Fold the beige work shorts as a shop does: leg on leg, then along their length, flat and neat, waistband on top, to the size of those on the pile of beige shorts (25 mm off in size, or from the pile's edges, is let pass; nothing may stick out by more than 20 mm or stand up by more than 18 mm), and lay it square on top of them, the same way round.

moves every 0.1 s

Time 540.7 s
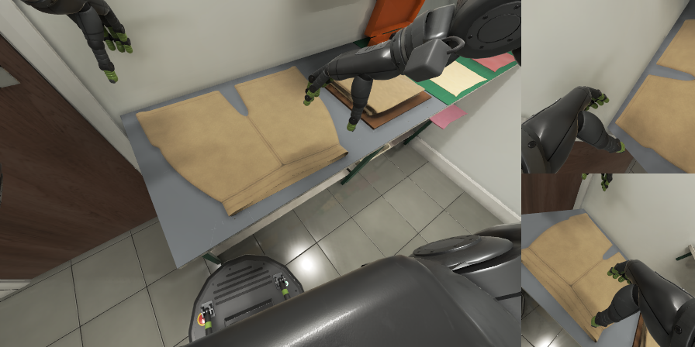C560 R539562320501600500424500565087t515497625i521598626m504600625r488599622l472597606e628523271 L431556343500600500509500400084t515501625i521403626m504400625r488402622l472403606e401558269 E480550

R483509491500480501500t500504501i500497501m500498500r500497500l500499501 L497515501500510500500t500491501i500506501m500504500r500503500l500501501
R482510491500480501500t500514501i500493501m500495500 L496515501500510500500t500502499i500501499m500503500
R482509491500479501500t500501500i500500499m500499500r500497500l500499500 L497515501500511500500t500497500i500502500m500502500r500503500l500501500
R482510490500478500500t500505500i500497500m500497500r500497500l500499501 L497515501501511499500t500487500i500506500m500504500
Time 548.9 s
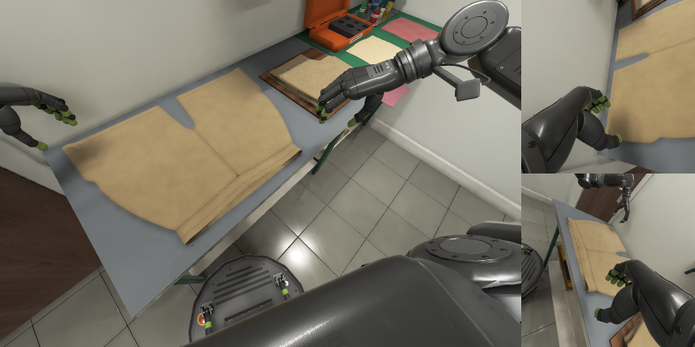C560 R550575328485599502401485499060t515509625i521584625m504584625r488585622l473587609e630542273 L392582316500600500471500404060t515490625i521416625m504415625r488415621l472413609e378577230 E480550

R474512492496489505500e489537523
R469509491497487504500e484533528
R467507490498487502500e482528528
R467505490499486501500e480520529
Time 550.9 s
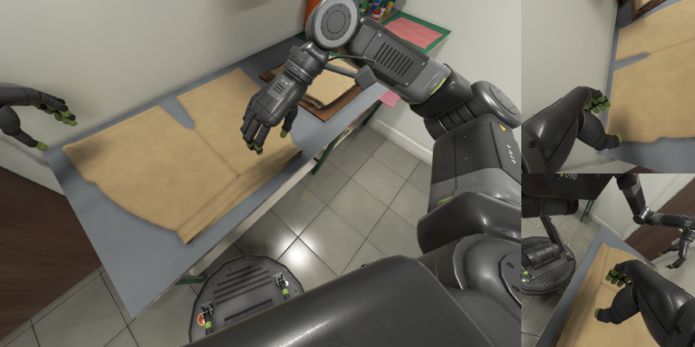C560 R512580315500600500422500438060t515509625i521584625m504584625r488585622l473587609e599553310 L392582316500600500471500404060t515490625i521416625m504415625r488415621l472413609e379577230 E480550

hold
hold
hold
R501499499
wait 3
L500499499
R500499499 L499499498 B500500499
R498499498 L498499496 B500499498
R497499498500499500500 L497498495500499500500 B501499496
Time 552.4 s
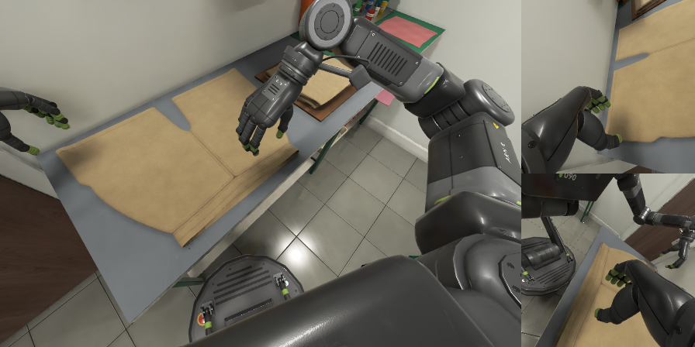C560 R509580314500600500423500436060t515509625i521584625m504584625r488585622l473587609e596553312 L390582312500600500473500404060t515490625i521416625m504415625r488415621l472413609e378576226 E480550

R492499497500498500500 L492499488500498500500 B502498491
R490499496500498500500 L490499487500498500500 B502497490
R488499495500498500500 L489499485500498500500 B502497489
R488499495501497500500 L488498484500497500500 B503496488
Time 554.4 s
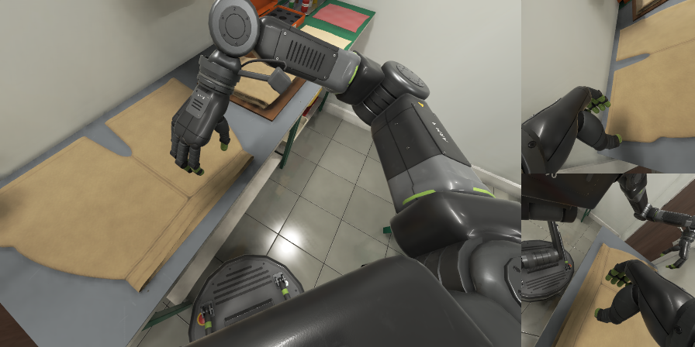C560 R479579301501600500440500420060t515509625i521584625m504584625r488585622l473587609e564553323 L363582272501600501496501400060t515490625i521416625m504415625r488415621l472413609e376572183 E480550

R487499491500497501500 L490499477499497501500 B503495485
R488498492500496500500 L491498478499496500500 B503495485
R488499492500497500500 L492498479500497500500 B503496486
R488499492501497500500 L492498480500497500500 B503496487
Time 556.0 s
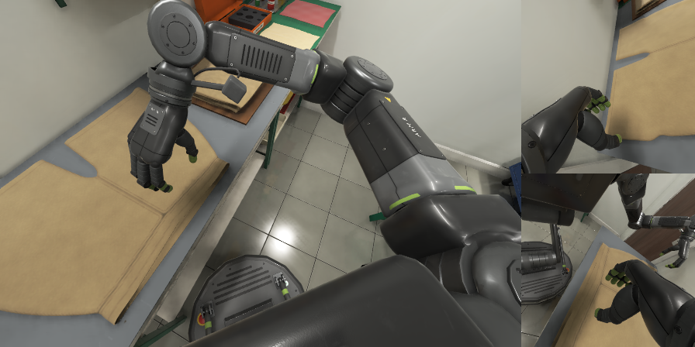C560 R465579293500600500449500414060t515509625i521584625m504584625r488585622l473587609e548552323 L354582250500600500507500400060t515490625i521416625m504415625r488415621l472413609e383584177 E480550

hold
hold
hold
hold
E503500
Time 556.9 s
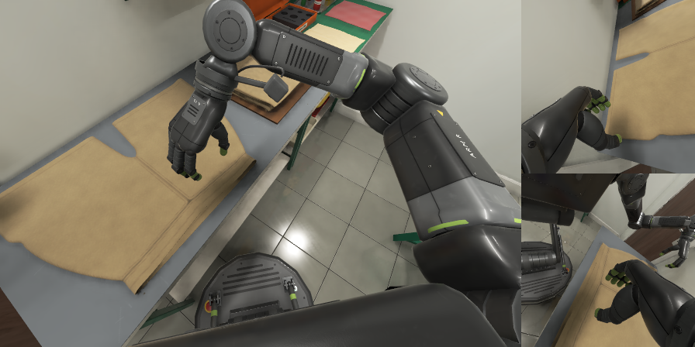C561 R481579299500600500431500428060t515509625i521584625m504584625r488585622l473587609e569552310 L363582283500600500484500401060t515490625i521416625m504415625r488415621l472413609e375584206 E494551

E626503
E624503
E606502
E574502
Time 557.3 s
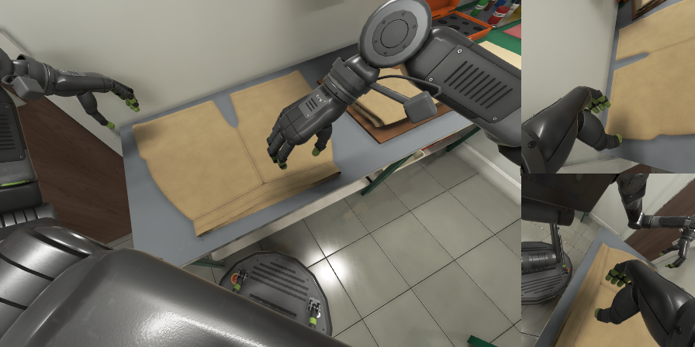C560 R519579300500600500404500471060t515509625i521584625m504584625r488585622l473587609e601552267 L408582343500600500438500421060t515490625i521416625m504415625r488415621l472413609e381584270 E523551

hold
hold
hold
hold
hold
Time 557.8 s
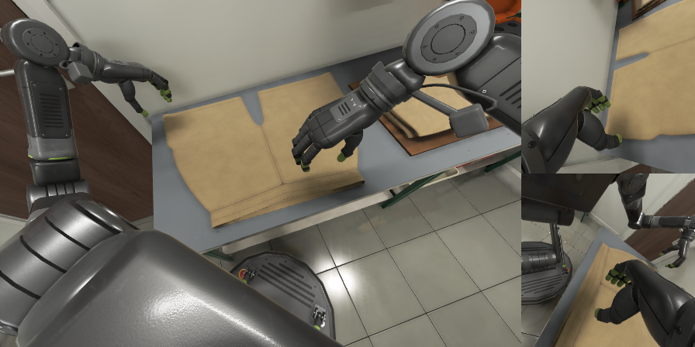C560 R526580298500600500402500480060t515509625i521584625m504584625r488585622l473587609e605552257 L419582351500600500431500427060t515490625i521416625m504415625r488415621l472413609e386584281 E529552

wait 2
Le496496497
Le489488491
Le485481488
Le484478487
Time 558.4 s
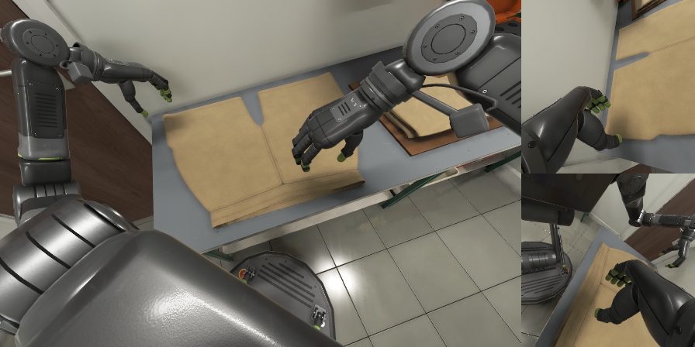C560 R526580298500600500402500480060t515509625i521584625m504584625r488585622l473587609e605552257 L419582351500600500431500427060t515490625i521416625m504415625r488415621l472413609e382580278 E529552

Le485479488
Le487479489
Le489480490
Le490481490
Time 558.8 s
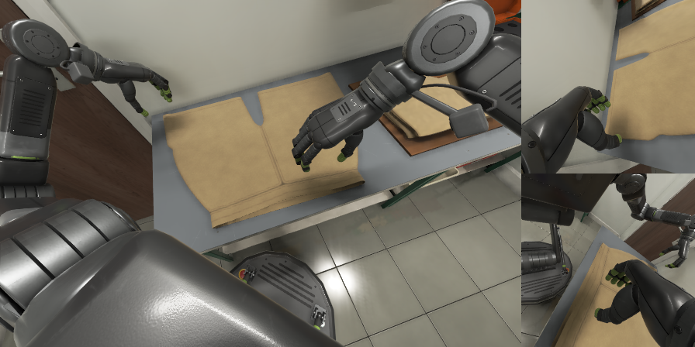C560 R526580298500600500402500480060t515509625i521584625m504584625r488585622l473587609e605552257 L419582352500600500431500427060t515490625i521416625m504415625r488415621l472413609e377572273 E529552

Le491482491
Le492481492
Le493479494
Le494481494
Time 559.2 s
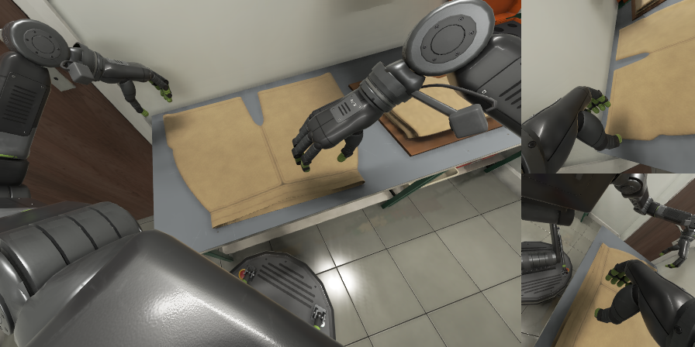C560 R526580298500600500402500480060t515509625i521584625m504584625r488585622l473587609e605552257 L420582351500600500431500427060t515490625i521416625m504415625r488415621l472413609e374563270 E529552

Le495482495
Le495482494
Le495481494
Le496483496
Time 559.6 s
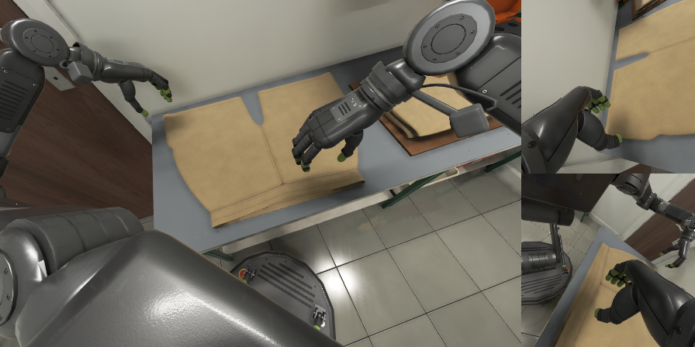C560 R526579298500600500402500480060t515509625i521584625m504584625r488585622l473587609e605552257 L419582351500600500431500427060t515490625i521416625m504415625r488415621l472413609e372556268 E529552

Re499499501 Le497483496
Le498486496
hold
hold
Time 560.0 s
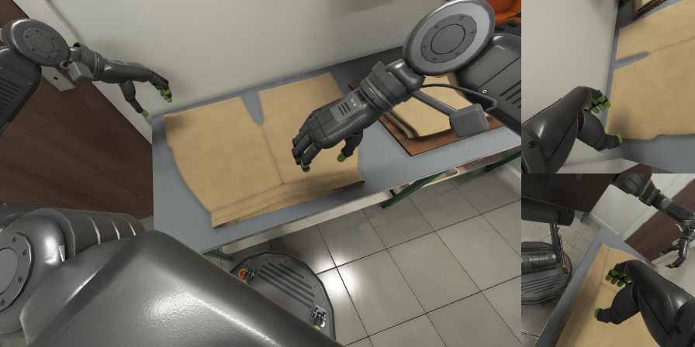C560 R526580298500600500402500480060t515509625i521584625m504584625r488585622l473587609e605552257 L419582351500600500431500427060t515490625i521416625m504415625r488415621l472413609e371551267 E529552

hold
R493499497i500499500 L500500500500501500500l500501500
R485499494t501505500i500497500m500498500r500499500l500499500 L500500502500502500500r500501500
R479500492t500501500i500499500m500499500 L501501504500503500500t500496500i500503500m500501500
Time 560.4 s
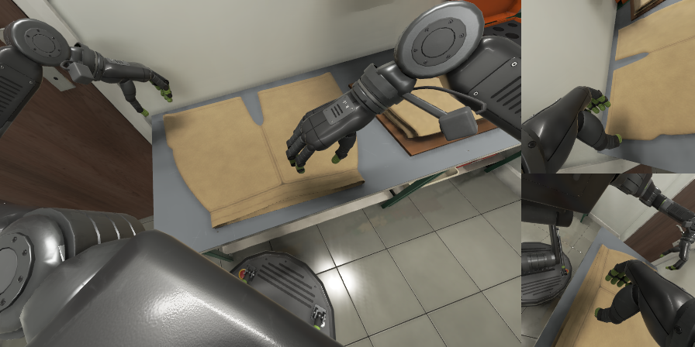C560 R522580297500600500402500480057t515511625i521583625m504583625r488585622l473586609e603552258 L419582352501600500430500429060t515490625i521416625m504415625r488415621l472414610e371551267 E529552

R477500492t500503500i500498500m500499500r500499500l500499500 L501501504500503500500t500499500i500501500l500501500e501504506
R475500491500499500500t500499500i500501500 L501502504500503500500t500496500i500503500m500502500e501506506
R473501490i500501500r500499500 L500503504501504500500t500501500i500501500m499500500r500501500e502505506
R471502490i500501500 L500504504500504500500i501500500m500501500e501502506
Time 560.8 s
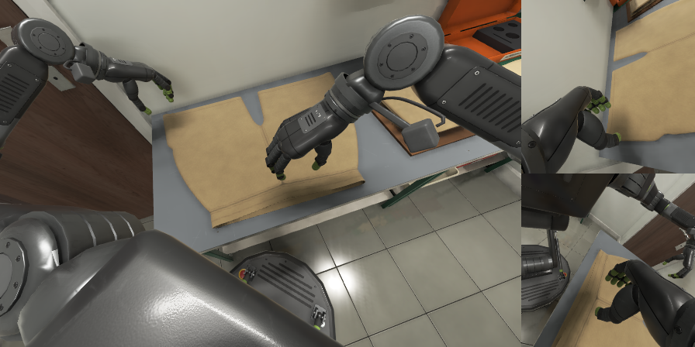C560 R512580293500600499402500479057t515511625i521583625m504583625r488584622l473586609e599552262 L419584354501600500426501432055t515488625i521418625m504417625r488416621l472415610e372552270 E529552

R470503490i500499500r500499500l500499500 L501504504500504500500t500501500i500499500e502502507
R470503489i500499500m500499500e489501508 L501505505500504500500e502503507
R469505489m499500500r500499500e481499511 L501506505501505501500i500501500r500501500l500501500e502503507
R470505489501499500500t500504500i500498500m500499500 L500506504501505501500i500501500m500501500e502502505
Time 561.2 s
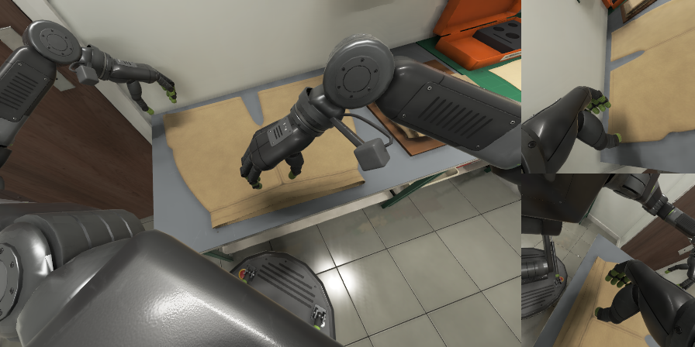C560 R499582290500600500402500479056t515511625i521582625m504583625r488583622l473585609e592552267 L420587357500600500422500437056t515489625i521418625m504417625r488417621l472415610e373553273 E529552

R470507490t500501500i500499500m500499500r500499500l500499500 L501508503500505500500m499500500e502502505
R470507490t500503500i500498500 L501508503500505500500t500496500i500502500m500501500e502502505
R471507491500499501500t500499500i500499500m500499500r500499500 L501507503500505500500t500499500i500501500m500501500r500501500l500501500e502502505
R473508490i501500500e480495510 L500507502500504500500t500497500i500502500m500502500e502502505
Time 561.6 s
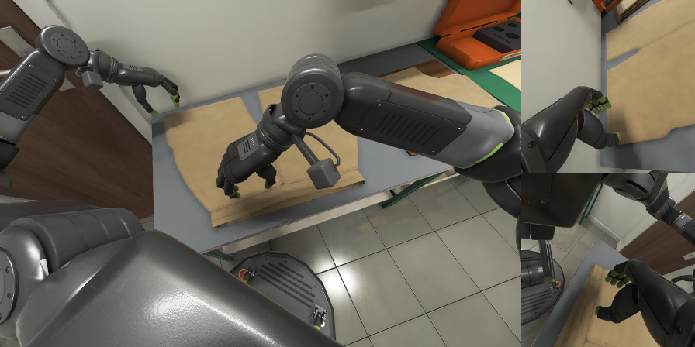C560 R487586286500600500403500477053t515513625i521580625m504582625r488582622l473584609e584552271 L420590358500600500418500443053t515487625i521419625m504418625r488418621l472416610e373554275 E529552

R474509490t500500499i500499500e481487509 L500508502500504500500t500500499i500501500m500501500r500501500e502503504
R476509491i500501500m500499500e482482508 L500509501500503500500i499500500e501503503
R477511492500499500500i499500500r500499500l500499500e481485507 L501509501500502500500t500501500i500499500m500501500r500501500e501503502
R479513493m500499500e481493507 L501510501500502500500i500499500e501503502
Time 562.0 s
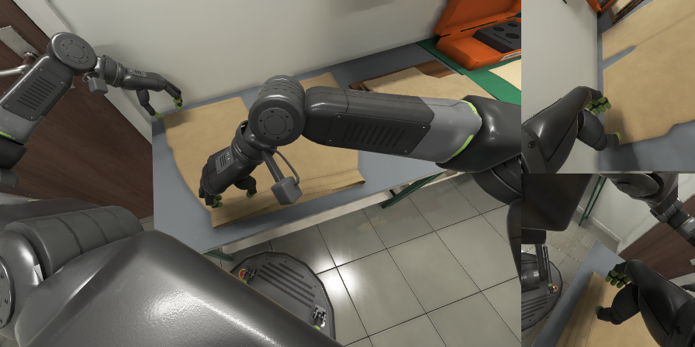C560 R478590283501600500403500476052t515513624i521581625m504581625r488581622l473583609e577546274 L420594359500600499416500446052t515487624i521420625m504419625r488419622l472417610e374555276 E529552

R480516493t500501500r500499500 L501509501t500499500i500501500r500501500l500501500
R483518494i500499500m500499500 L500510500501501500500t500499500i500501500
R485517495501499501500t500500501i501500500r500499500l500499500 L500508500501501500500r499501500
R488515495t500505500i500498500m500499500 L501508499m500501500
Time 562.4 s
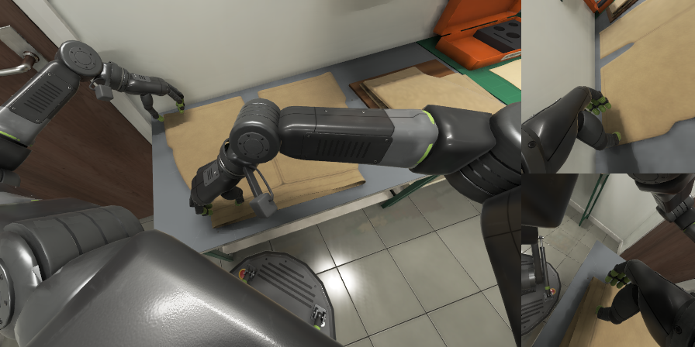C560 R471597281500600500403500475051t515514624i521580625m504580625r488581622l473582609e571548276 L420598360500600500415500447051t515486624i521420625m504420625r487419622l472418610e374555276 E529552

R490513495t500501500i500499500 L501506499500501500500r500501500
R494508497500500500500i500499500 L501503499
Rt500498500
L500499499
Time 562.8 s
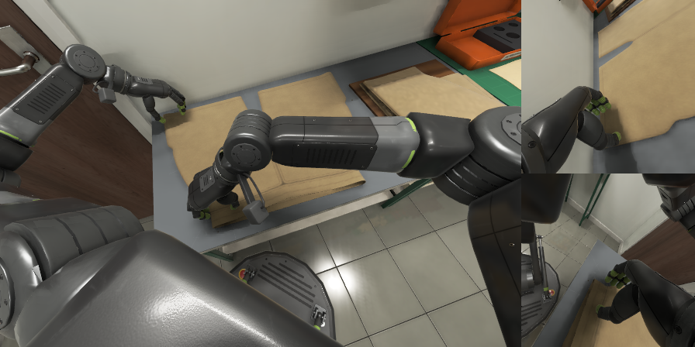C560 R468600280500600500403500475049t515515624i521579625m504580625r488580622l473582609e568550277 L420600360500600500415500448050t515486624i521420625m504421625r488420622l472418610e374555276 E529552

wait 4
L502498499
hold
hold
hold
L501499498
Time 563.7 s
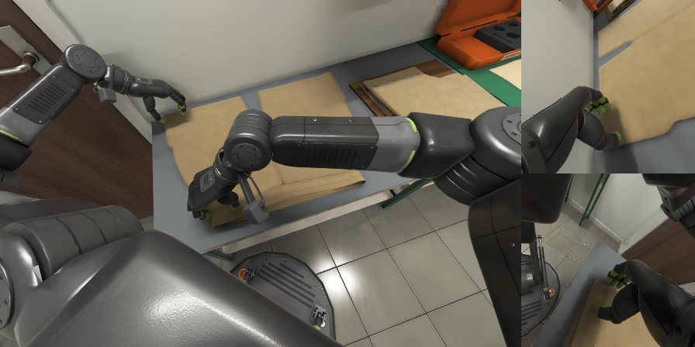C560 R468600280500600500403500475050t515515624i521579625m504580625r488580622l473582609e568550277 L420600360500600500415500448050t515486624i521420625m504421625r488420622l472418610e374555276 E529552

R501501499 L501500498
R502503499 L500502499
R503505499 L500504499
R503505500 L501505499
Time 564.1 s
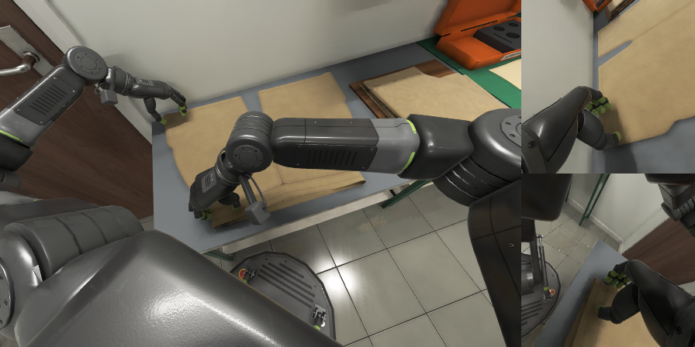C560 R469601280500600500403500475050t515515624i521579625m504580625r488580622l473582609e569551277 L420601360500600500415500448050t515486624i521420625m504421625r488420622l472418610e374555276 E529552

R503504500 L501504499
R503504500 L500504499
R502503499e499508499 L500502499
hold
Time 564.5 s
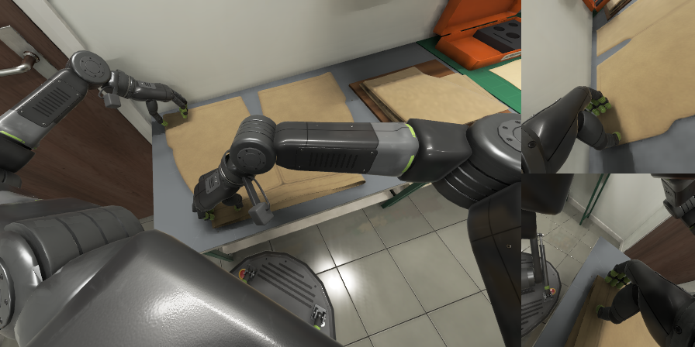C560 R470604280500600500403500475050t515515624i521579625m504580625r488580622l473582609e569553276 L420603360500600500415500448050t515486624i521420625m504421625r488420622l472418610e374556276 E529552

L501499499
hold
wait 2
R501501499 L500500499
R501502499 L500501499
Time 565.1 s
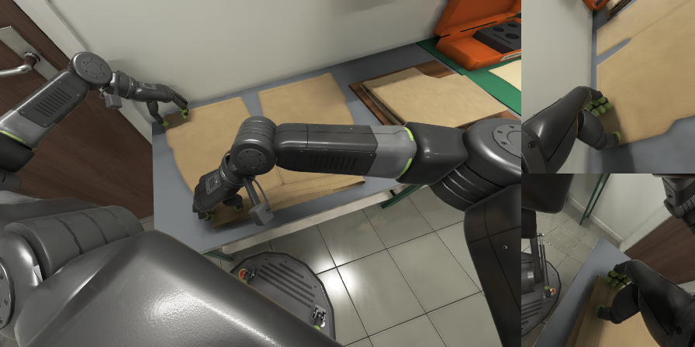C560 R470604281500600500403500475050t515515624i521579625m504580625r488580622l473582609e569554276 L420604360500600500415500448050t515486624i521420625m504421625r488420622l472418610e374556276 E529552

R500503499 L501502499
R500502499 L501502498
R500502499 L501502498
R501502499 L500502499
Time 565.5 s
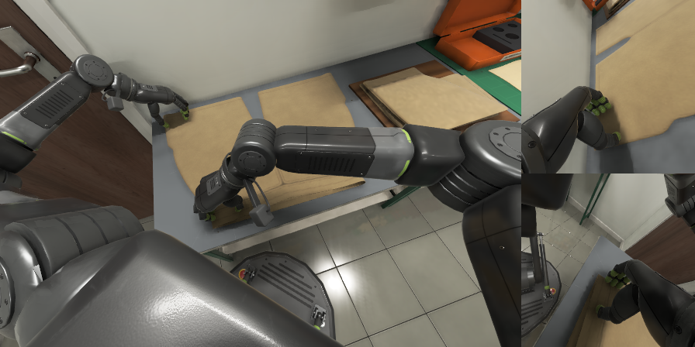C560 R470605281500600500403500475050t515515624i521579625m504579625r488580622l473582609e569555276 L420605360500600500415500448050t515486624i521420625m504421625r488420622l472418610e374556276 E529552

R501503499 L500502499
R501503499 L500502499
R500503499 L501502499
R501503499 L500503499
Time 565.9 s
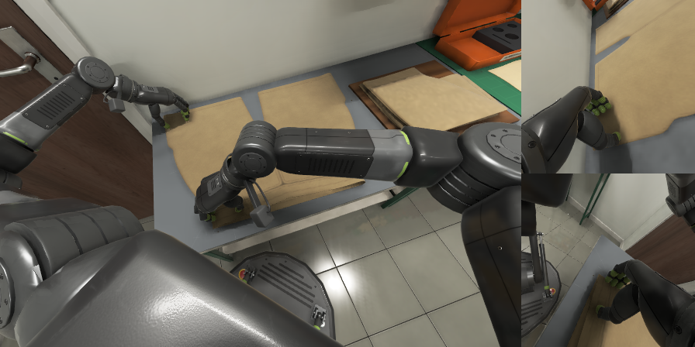C560 R470606281500600500403500475050t515514624i521579625m504579625r488580622l473582609e569556276 L420606360500600500415501448050t515486624i521421625m504421625r488420622l472418610e374556277 E529552

hold
Lm500499500
hold
Ri500501500 Lt499499500
hold
Rt501500501
hold
Rm500501501 Lt499499500i500501500m500499501
R501503500
Rt501499500
R501502500500500501500 L500502499t499498500
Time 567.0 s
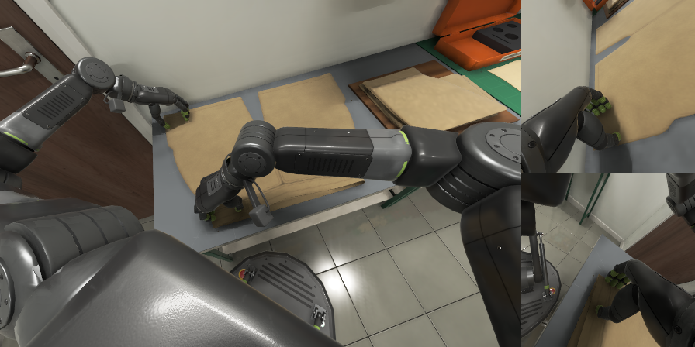C560 R470606281500600500403500475050t515514625i521579625m504579625r488580622l473582609e569556277 L420606360501600501415501448050t515486624i521421625m504421625r488420622l472418610e374556277 E529552

R501502500499500502500 L500502499500500500500
hold
R502502500t500503500i500499500m500499500r500495500l500496500 Lt500496500i500502500m500501500r500505500l500504500
R503502500500500501500t501510499i500495500m500497499r500493500l500494500 L501502500t500489499i500505500m500503500r500506500l500506500
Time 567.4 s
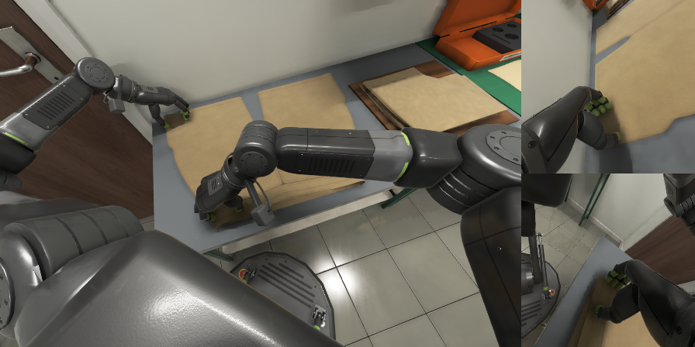C560 R470606281499600499403499475049t515515625i521579625m504579626r488578622l473579609e569556276 L420606360501600501415501448050t515486624i521421625m504421625r488423622l472420610e374556277 E529552

Rt501520497i500490499m500494499 L502502500t501479497i500511499m500506499
R503502500t502530493i500485498m500491498l500497500 L502502500t502467492i500517497m500509498r500503500l500503500
Rt503533490i500483496m500489498r500497500l500496500 L502502500t503467490i500518496m500511498r500504500l500504500
R502502499t502520494i500488497m500490498r500494500l500494500 L502501500t501483494i500513497m500509498r500507500l500507500
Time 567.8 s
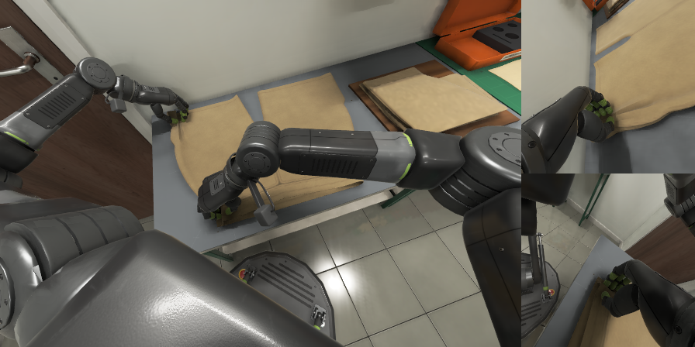C560 R470606281498600499403498475006t517545617i521564623m504569624r488572622l473574609e570557276 L421607360501600501415501448003t517453617i521438623m504431623r488428622l472426610e374556277 E529552

R503501499t500501501i500494500m500493500r500492500l500492500 L502501500500500500500t500497499i500506499m500505500r500505500l500505500
R504501500t499491505i500500501r500492500l500493500 Lt499512505i500496502m500500501r500501500l500501500
Rt499491504m500499501r499496500l500496500 L502501499t498521507i500491503m500497502r500498500
R503502500t499488504i500503501m500501501r499501500l500501500 L502501500t498522507i500490503m500496502l500498500
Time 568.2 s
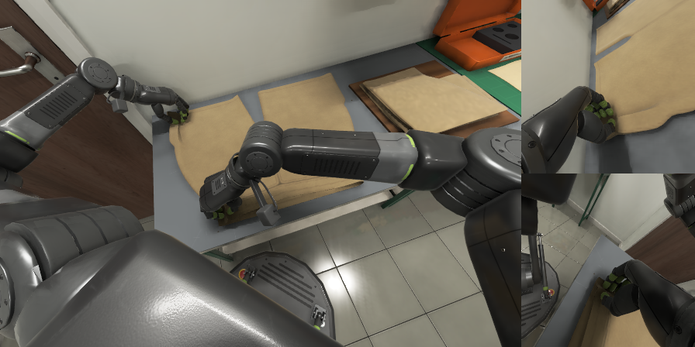C560 R471607281497600500403497475011t516539621i521563624m504566624r487564622l472566609e571557275 L422607361501600501415502448013t516463621i521438623m504433624r488430622l472429610e375556277 E529552

R504502500t499487503i500504501m500502501r500504500l500504500 L503502500m500498502r499500500l500500499
R504503500t499487503i500505501m500502501r500505500l500505500 L502503500t499515503i500492502m500498502r500501500
R504503500i500503501m500500501r500501500l500501500 L501503500t499506502i500497501r500504500l500504500
Rt499491502 L501504500t500499500i500501500m500499500r500506500l500505500
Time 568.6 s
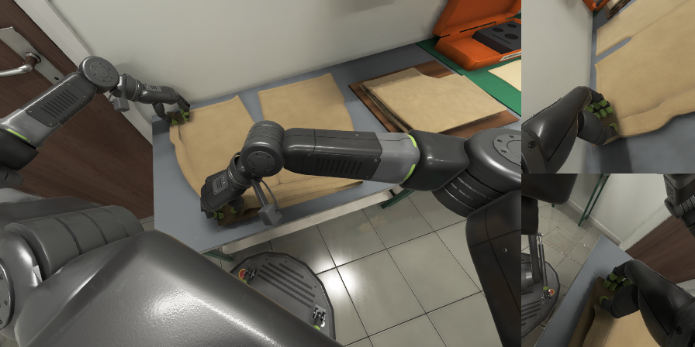C560 R472606282497600500403497475020t516532623i521566625m504568625r487568622l472570609e572557275 L422606362501600501415501448022t516469623i521433625m504432625r488432622l472430609e375555278 E529552

R504503500t499495502i500502501m501500500r500496500l500496500 Lt501490498i500506499m500501499
Rt500504499i500498499m500498499r500495500l500495500 L501503500t501481494i500510497m500504498
R505503501t501515495i500492497m500495498 L502503500t503471488i499516495m500507498l500501500
Rt503525489i500485495m500491497 L503502500t503474488i499516495m500508498r500501500l500502500
